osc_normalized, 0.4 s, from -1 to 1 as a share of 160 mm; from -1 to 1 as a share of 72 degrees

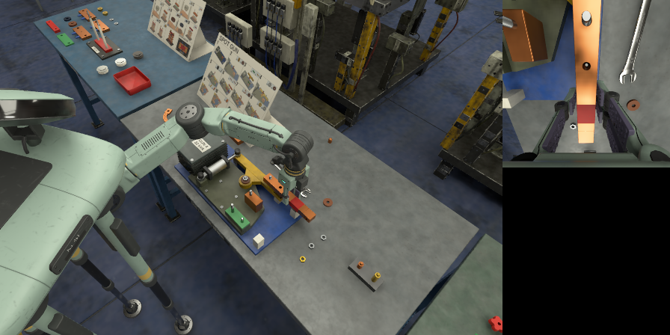R 428 -560 88, -2 -1 -100, 84 -55 -1, 30. Base. Camera -184 -598 1005, 60 17 -79, 28 -96 0

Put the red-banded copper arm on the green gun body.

[0.001, -0.003, -0.060, -0.006, -0.006, 0.000, 0.70, 0.000, 0.000, 0.000]
